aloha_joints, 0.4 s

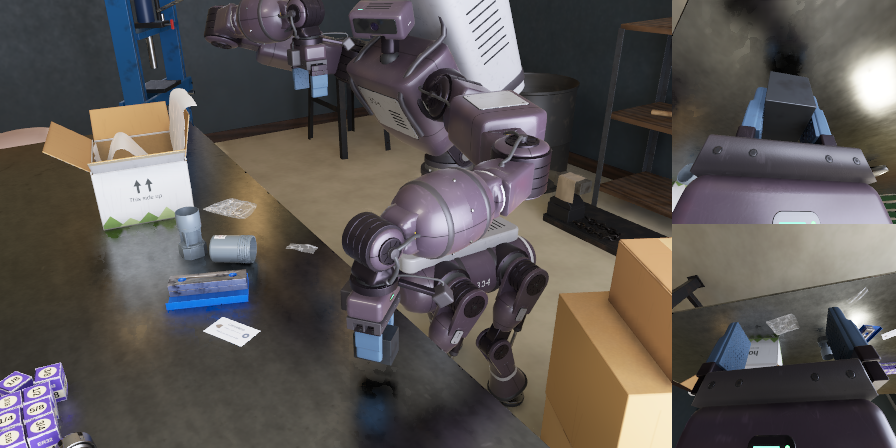R joints 134 48 -61 126 116 -97 112, 460 8 296, 0 0 -100, 0 100 0, 94. L joints 52 87 -20 66 87 -88 -57, 669 674 52, 0 -1 -100, 76 65 -1, 40. Torso joints 106. Camera 1031 1315 602, -39 -82 -43, -89 45 -4
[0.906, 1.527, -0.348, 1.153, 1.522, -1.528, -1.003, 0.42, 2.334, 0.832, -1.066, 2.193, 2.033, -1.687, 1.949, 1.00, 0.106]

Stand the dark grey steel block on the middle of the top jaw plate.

[1.041, 1.507, -0.385, 1.262, 1.484, -1.615, -0.778, 0.00, 2.334, 0.833, -1.065, 2.196, 2.034, -1.686, 1.951, 1.00, 0.107]
